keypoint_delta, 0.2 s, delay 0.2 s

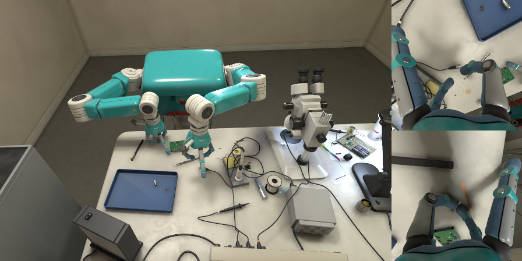R -191 761 701, 1 100 0, 81 -1 58, 2, tips 0 -9 111, 94 0 111, 0 7 111, -93 0 111. L -11 665 526, -5 99 -13, -98 -8 -19, 21, tips 0 17 111, 97 0 108, 0 -17 111, -96 0 108. Camera 760, -2 71 71, 100 3 0

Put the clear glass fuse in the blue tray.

R500482501503501502496501497t500504498i494500504m500495497r505500505 L500500500504500501495500499t500500500i500500500m500500500r500500500
